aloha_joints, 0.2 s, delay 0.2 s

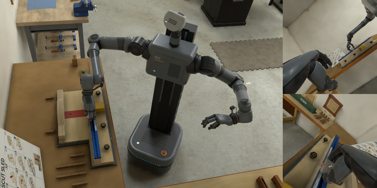R joints 3 82 -11 122 77 -51 1, 519 -322 118, 1 -2 -100, 83 56 0, 39, tips 16 18 124, 26 73 125, 6 73 124, -14 43 56. L joints -36 45 45 127 133 -69 -61, 368 343 206, 38 -55 -74, -43 61 -67, 49, tips 17 -14 123, 27 -79 124, 6 -79 124, -13 -40 67. Torso joints 650. Base. Camera 1444 260 1454, -66 -20 -72, -37 92 8
[-0.635, 0.787, 0.792, 2.223, 2.314, -1.203, -1.071, 0.51, 0.017, -0.014, 0.123, 0.027, -0.079, 0.124, 0.006, -0.079, 0.124, -0.013, -0.040, 0.067, 0.049, 1.426, -0.184, 2.137, 1.341, -0.887, 0.018, 0.41, 0.016, 0.018, 0.124, 0.026, 0.073, 0.125, 0.006, 0.073, 0.124, -0.014, 0.043, 0.056, 0.650, 0.000, 0.000, 0.000]

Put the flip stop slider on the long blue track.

[-0.635, 0.788, 0.791, 2.222, 2.313, -1.202, -1.071, 0.51, 0.017, -0.014, 0.123, 0.026, -0.079, 0.125, 0.006, -0.079, 0.124, -0.013, -0.040, 0.067, 0.049, 1.425, -0.186, 2.134, 1.341, -0.886, 0.014, 0.45, 0.016, 0.015, 0.124, 0.026, 0.075, 0.125, 0.006, 0.075, 0.125, -0.013, 0.042, 0.057, 0.650, 0.000, 0.000, 0.000]
